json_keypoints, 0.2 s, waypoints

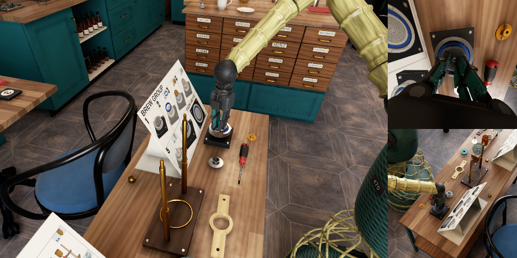R 635 -339 87, 1 -1 -100, -89 45 -1, 20. Camera 613 496 718, 12 -77 -63, -98 -17 3
{"arm": {"points": [633.7, -338.6, 207.0, 652.3, -348.3, 87.2, 616.7, -330.1, 86.8]}}

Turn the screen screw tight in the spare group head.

{"arm": {"points": [631.0, -336.5, 205.6, 651.1, -342.7, 85.8, 612.6, -331.3, 85.5]}}
